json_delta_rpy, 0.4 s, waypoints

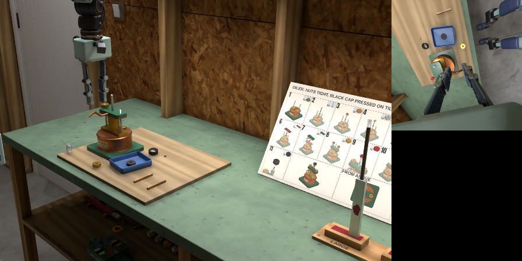R 478 73 224, -1 0 -100, -100 1 1, 34. Base. Camera -305 -1131 650, 66 66 -36, 70 -71 0

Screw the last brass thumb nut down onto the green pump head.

{"arm": {"position": {"x": -46.2, "y": -41.4, "z": -149.8}, "rotation": {"roll": 0.1, "pitch": 0.1, "yaw": 0.2}}, "base": {"forward": 0.0, "left": 0.1, "turn_left": 0.0}}
